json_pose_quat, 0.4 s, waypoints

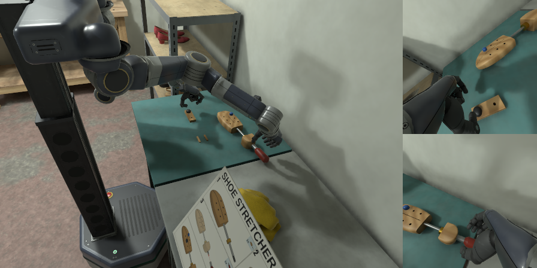R 600 -236 888, -18 39 -90, 98 10 -16, 41, tips 15 18 124, 21 74 125, 4 75 125, -13 75 121, -28 77 110. L 430 124 849, 0 0 -100, -99 -11 0, 29, tips 16 -17 107, 16 -77 108, 6 -44 74, -10 -40 66, -21 -39 60. Base. Camera 89 -847 1556, 29 70 -65, 94 -35 4
{"right": {"position": [0.600, -0.236, 0.888], "rotation": [0.206, -0.667, -0.712, -0.083], "gripper": 0.041, "thumb": [0.015, 0.018, 0.124], "index": [0.021, 0.074, 0.125], "middle": [0.004, 0.075, 0.125], "ring": [-0.013, 0.075, 0.121], "little": [-0.028, 0.077, 0.110]}, "left": {"position": [0.430, 0.124, 0.849], "rotation": [0.002, -0.743, 0.669, 0.001], "gripper": 0.029, "thumb": [0.016, -0.017, 0.107], "index": [0.016, -0.077, 0.108], "middle": [0.006, -0.044, 0.074], "ring": [-0.010, -0.040, 0.066], "little": [-0.021, -0.039, 0.060]}, "base": [0.000, 0.000, 0.000]}

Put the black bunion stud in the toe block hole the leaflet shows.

{"right": {"position": [0.601, -0.236, 0.888], "index": [0.021, 0.075, 0.125], "little": [-0.028, 0.077, 0.109]}, "left": {"position": [0.418, 0.131, 0.840], "rotation": [0.001, -0.744, 0.668, 0.004], "index": [0.016, -0.078, 0.107]}}
